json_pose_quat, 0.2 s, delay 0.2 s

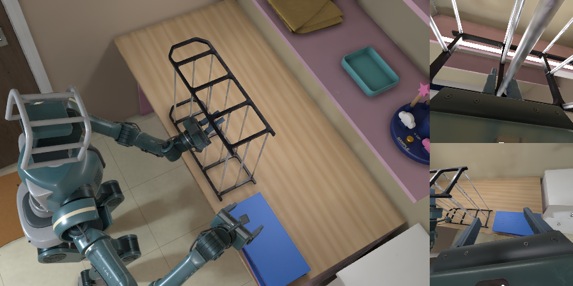R 513 -413 446, 74 36 -57, 44 -90 0, 92. L 583 -26 395, 88 13 45, -15 99 1, 20. Base. Camera 153 -779 1728, 25 43 -87, 93 -36 8
{"right": {"position": [0.513, -0.413, 0.446], "rotation": [0.103, -0.863, -0.200, -0.452], "gripper": 0.092}, "left": {"position": [0.583, -0.026, 0.395], "rotation": [0.849, -0.036, 0.524, 0.065], "gripper": 0.020}, "base": [0.000, 0.000, 0.000]}

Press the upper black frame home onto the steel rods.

{"right": {"gripper": 0.034}, "left": {"gripper": 0.016}}
